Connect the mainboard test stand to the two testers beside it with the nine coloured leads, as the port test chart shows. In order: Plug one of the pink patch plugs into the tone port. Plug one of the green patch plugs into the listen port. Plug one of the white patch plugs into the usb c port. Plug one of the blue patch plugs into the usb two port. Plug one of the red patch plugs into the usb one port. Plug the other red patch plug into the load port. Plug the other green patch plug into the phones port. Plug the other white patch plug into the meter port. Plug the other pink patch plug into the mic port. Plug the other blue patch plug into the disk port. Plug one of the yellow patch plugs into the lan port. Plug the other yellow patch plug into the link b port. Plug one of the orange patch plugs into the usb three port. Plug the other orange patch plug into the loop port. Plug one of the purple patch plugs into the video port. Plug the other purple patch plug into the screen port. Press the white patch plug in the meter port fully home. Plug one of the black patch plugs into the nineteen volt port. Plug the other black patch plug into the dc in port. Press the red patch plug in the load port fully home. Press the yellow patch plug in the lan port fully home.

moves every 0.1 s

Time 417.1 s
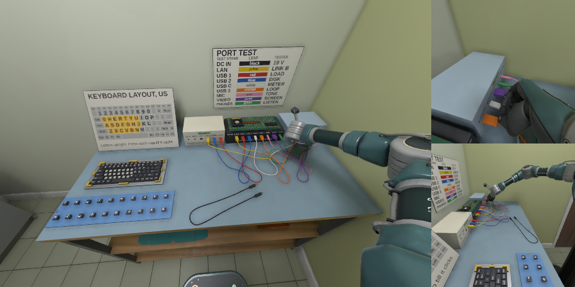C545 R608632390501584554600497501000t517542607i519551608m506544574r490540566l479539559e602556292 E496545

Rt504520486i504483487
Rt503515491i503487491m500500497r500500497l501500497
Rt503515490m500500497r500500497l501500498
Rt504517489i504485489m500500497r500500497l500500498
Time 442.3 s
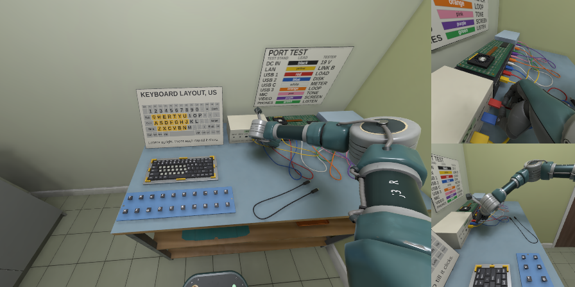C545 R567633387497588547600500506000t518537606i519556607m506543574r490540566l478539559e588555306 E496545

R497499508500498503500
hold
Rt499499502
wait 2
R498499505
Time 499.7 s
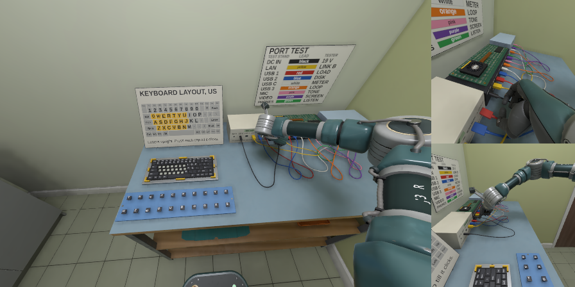C545 R570625383497588547600501504000t517537606i518557608m507543574r490540566l478539560e595551299 E496545

R485509505500500502500t500499499i500499499
R489510504t501504497i501494497m500500499r500500498l501500498
R493510503t500501500i500499500m499500501r499500500l501500500
R497510501t501502499i501496499m499500500l500500499
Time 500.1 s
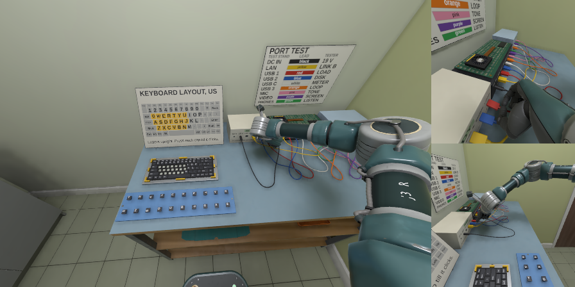C545 R567630384496588547600503504000t518539605i519554607m506543574r490540565l479539559e591553302 E496545

R499509501t500498502i500503502m500500501r500500501l500500501
R499505500t500499501
hold
Ri499501500
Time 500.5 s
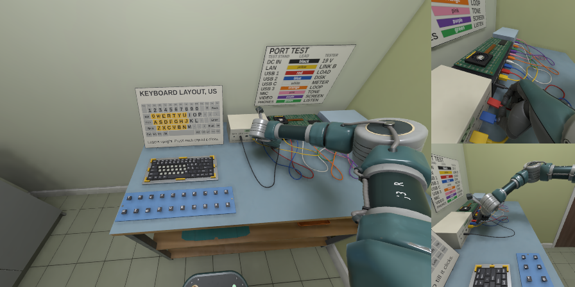C545 R566632385496588547600503504000t518538606i519557608m506543574r490540566l479539559e590555303 E496545

Rt499500501
hold
hold
R500499500500500498500t500499500
R500499501501500497500
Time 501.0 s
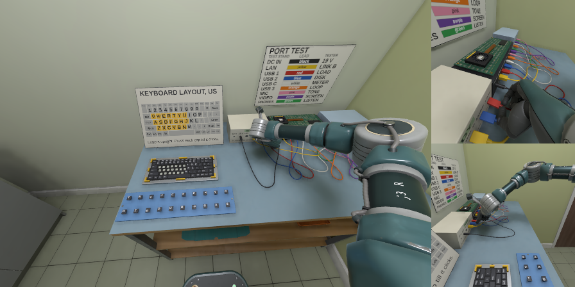C545 R567632385497588547600502504000t517538607i518557608m507543574r490540566l479539559e590555303 E496545

R500500502500500501500
R501501502500500505500
R500500502500500501500
R499499503501500496500
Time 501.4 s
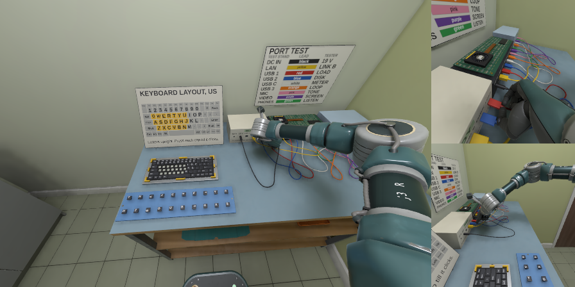C545 R567632386494588547600505504000t517537606i519557607m507543574r490540566l479539559e590555303 E496545

R498499503500500499500
R499498504500500504500t501501501
R499499505500500503500t501501500i500498500
R498499505501499499500t502504498i501496498m500500498r500500498l500500498
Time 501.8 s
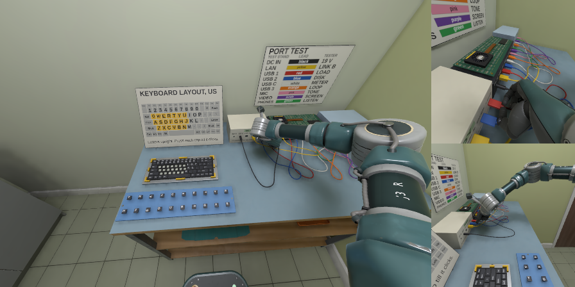C545 R567632386494588546600505503000t516537606i519557607m507543574r490540566l479539559e590555304 E496545

Rt502506497i501494498m500500497r500500497
Ri501495498m500500497r500500497l501500497
Rm500500497r500500497
Rt501502499m500500497r500500497l501501498
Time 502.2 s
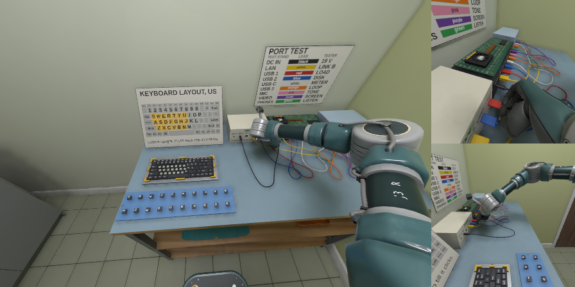C545 R567632387496588547600503504000t517540605i519555606m507543571r490540562l479539556e589556304 E496545

Ri500498500m500500497r500500497l500500498
R497498505500500500500t501501500m500500497r500500497l500500498
Rt501500500i500499500m500500497r500501498l500500498
Ri500499501m500501498l500501499
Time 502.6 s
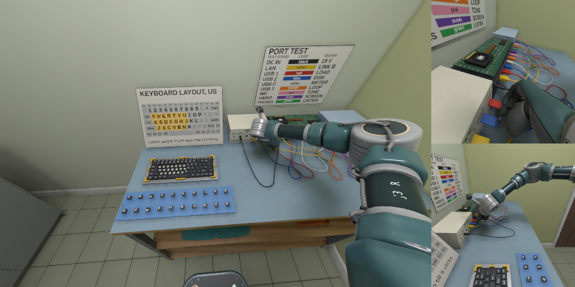C545 R567633387496588547600503503000t517540605i519555606m507543567r490540559l479540554e589556305 E496545

R497498504t501499501m500501500r499501501l500501500
R498498501m500500502l500500501
R499497498e503495499
R499492496r500500501l500499501
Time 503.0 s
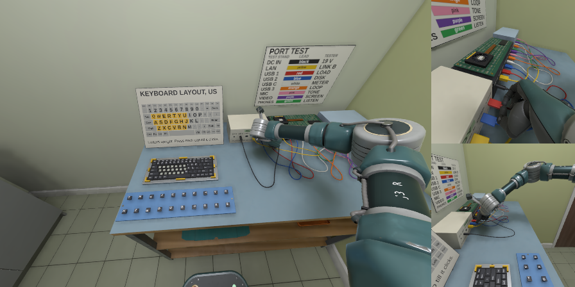C545 R567633386496588547600503504000t517539605i519555607m507544568r490541560l478540554e590555303 E496545

R501487495m500500501r500500501l501500501
R510485496500499500500m500500502r500500502l501500502
R521487497t500498501i500502501m499500505r500499505l500499504
R532492499500499500500m499500505l500499504
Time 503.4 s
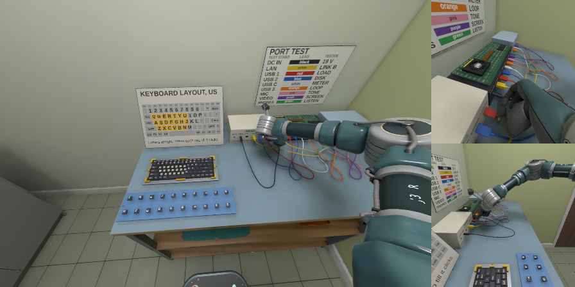C545 R572628385495588547600503504000t518539606i519555607m507543570r490541563l479540557e594552300 E496545

R537497501500498500500m500499503
R538499502m500500502r500500502
R534500502501498499500r500500501
R521504502
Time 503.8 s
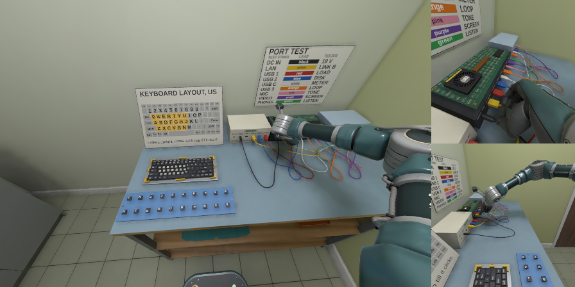C545 R587628386494588547600503507000t518537606i519556608m506543574r490540566l478539559e600553294 E496545

R508509502
R500511502500500500500
R498510501
R499506500
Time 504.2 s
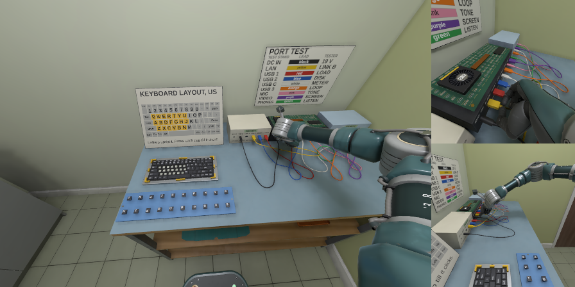C545 R589632387494588547600503508000t518537606i519556608m506543574r490540566l478539559e600555295 E496545

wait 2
R499499499
hold
Ri499500499
hold
R499499500500500498500
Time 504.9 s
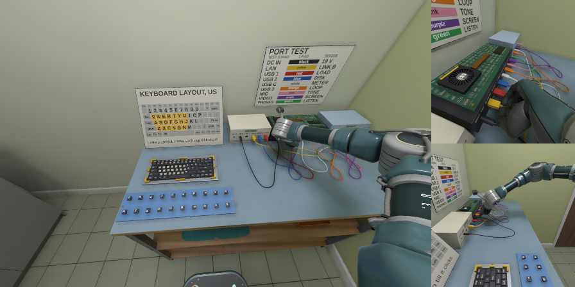C545 R589633387494588547600502507000t518537607i519556607m506543574r490540566l478539559e600555295 E496545

R498499501
R498499501500500501500
R498499501500500504500
R498499502500500501500
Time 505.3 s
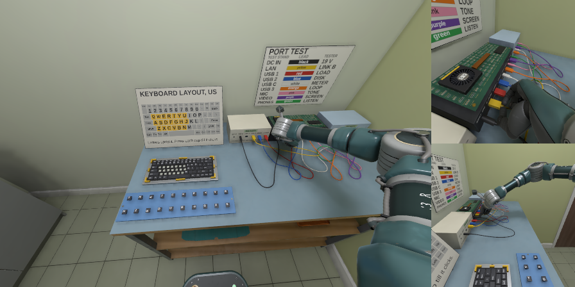C545 R589633388493588547600504507000t517538606i519556607m506543574r490540566l478539559e599555295 E496545

R497499502501500497500
R497499503500500499500i500500501
R497499504500500503500
R497499504500500502500
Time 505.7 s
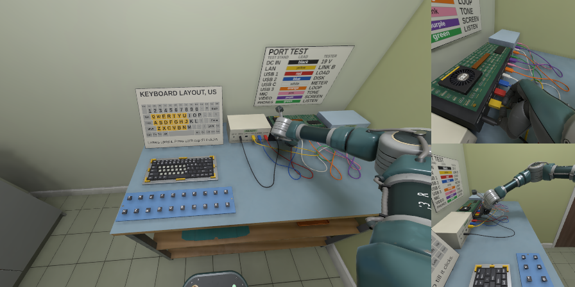C545 R588633389493588547600504507000t517538606i519556607m506543574r490540566l478539559e599555297 E496545

R497500504500499499500
hold
R497499504
Rt502500501
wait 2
R497500505501500498500
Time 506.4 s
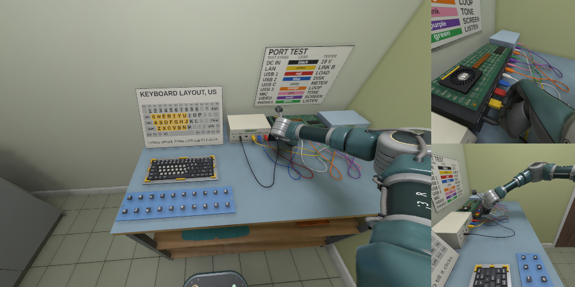C545 R588633389494588546600503507000t517538606i519556607m506543574r490540566l478539559e598556297 E496545

Ri500500502
R496501506500499501500
R496501507500499504500t503499501
R496501507500499502500
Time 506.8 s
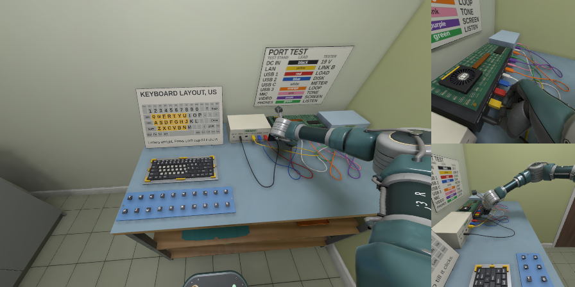C545 R588633389494588547600503507000t517538606i519556607m506543574r490540566l478539559e598556298 E496545

R496501507500499499500i500501502
Rt503500501
Ri499502502
hold
Ri499502503
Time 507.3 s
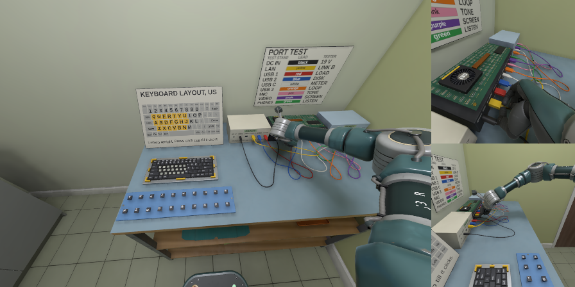C545 R588633389495588547600502507000t517538606i519556608m506543574r490540566l478539559e598556298 E496545

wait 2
R497500505
R498499502t503499502
R499498499
R499496497
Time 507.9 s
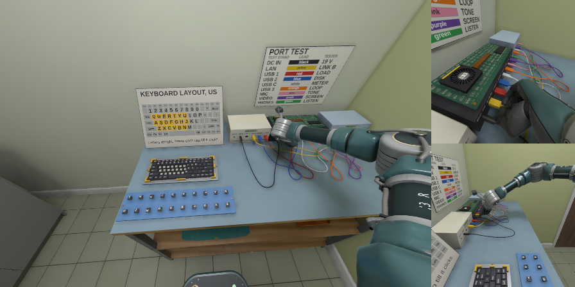C545 R588633388494588547600503507000t518539607i518557610m506543574r490540566l478539559e599556296 E496545

R499490496
R499484494t503498501i500500499
R501480489500500499500t502498500i500499498e507488492
R503479484500500498500t499500499
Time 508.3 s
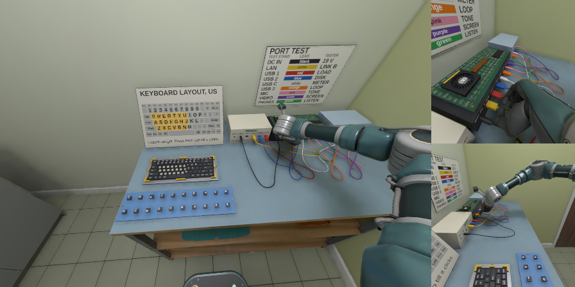C545 R589626384495588547600502508000t520536608i518557609m506543574r490540566l478539559e602551293 E496545

R505480484500500498500t497501499i500499499
R504483486
R502491491
R500496496500500499500
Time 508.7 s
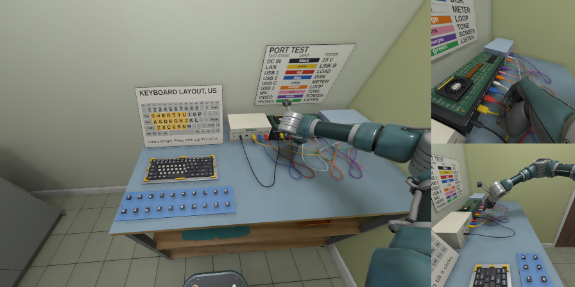C545 R590620380496588547600500508000t518537607i518557608m506543574r490540566l478539559e605548289 E496545

hold
hold
hold
R504494492t500497500i500503500
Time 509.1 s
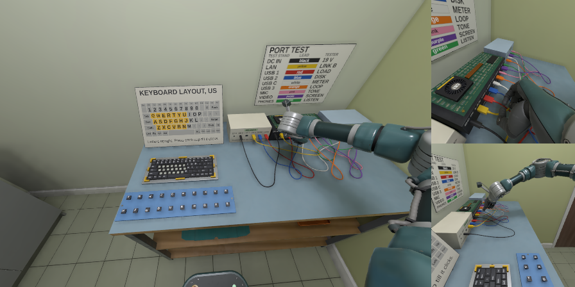C545 R591620380497588547600500508000t518537607i518557608m506543574r490540566l478539559e605548288 E496545

R510488485501500500500t500492500i499508500
R518482477502500500500t499487500i498513500
R524479473502501500500t499485500i498516499
R531480473t497486501i498514500
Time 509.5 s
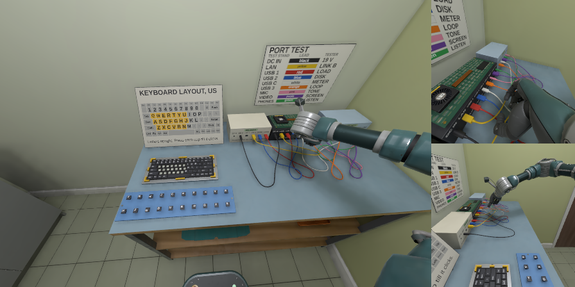C545 R599613371497587549600500507021t517522607i517573608m506543574r490540566l478539559e613547278 E496545

R538483478502500500500t499491501i499508500
R547489485t500496500
R553494491t500499500e512504472
R556496496
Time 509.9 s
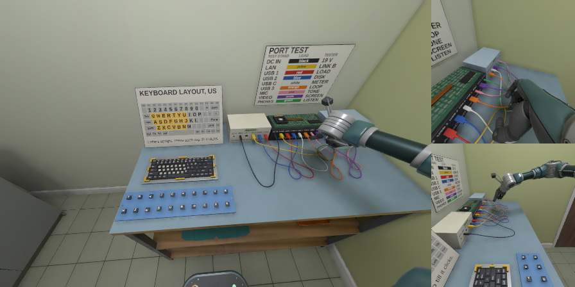C545 R616609366497587550600500507030t516516607i516578608m506543574r490540566l478539559e620550264 E496545

R556497497t500499500
R557498496
R556497495
R554497495
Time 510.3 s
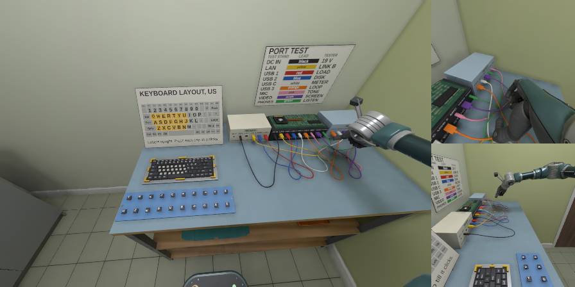C545 R643609365496587549600500507030t516515607i516578608m506543574r490540566l478539559e622552257 E496545

R548497496
R538497497
R526497498
R513498498
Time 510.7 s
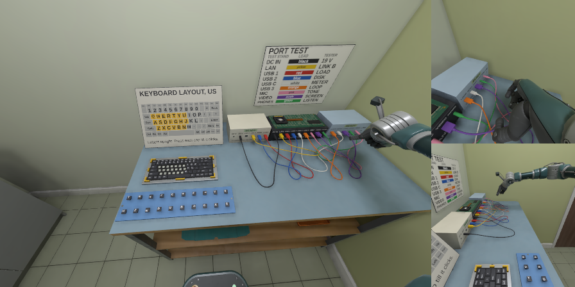C545 R657608365496587550600500507030t516515607i516578608m506543574r490540566l478539559e622553256 E496545

hold
hold
R499499499
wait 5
R498499498
hold
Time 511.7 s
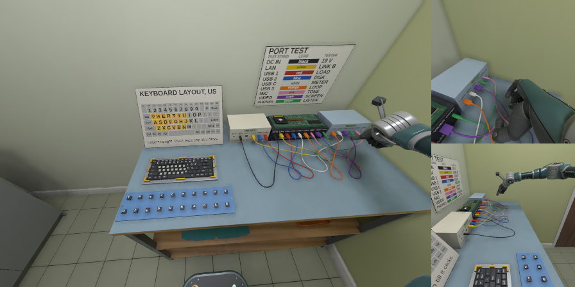C545 R658608364497587550600500507030t516515607i516578608m506543574r490540566l478539559e622553257 E496545

R498498499
hold
hold
hold
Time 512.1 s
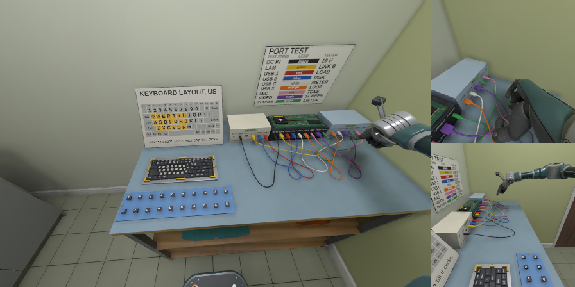C545 R657608365497587550600500507030t516515607i516578608m506543574r490540566l478539559e622553257 E496545

hold
hold
hold
hold
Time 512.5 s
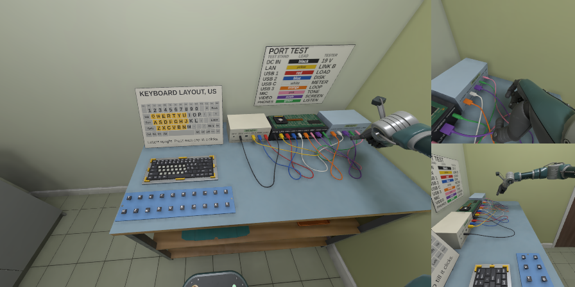C545 R657608365497587550600500507030t516515607i516578608m506543574r490540566l478539559e622553257 E496545

hold
hold
hold
hold
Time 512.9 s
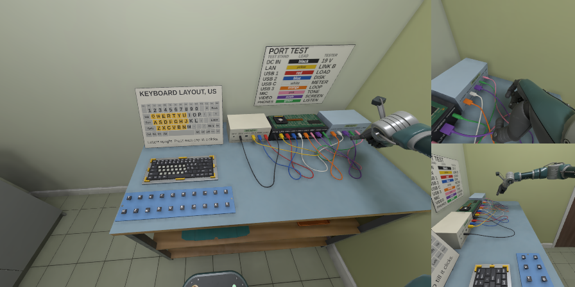C545 R657608365497587550600500507030t516515607i516578608m506543574r490540566l478539559e622553257 E496545

done
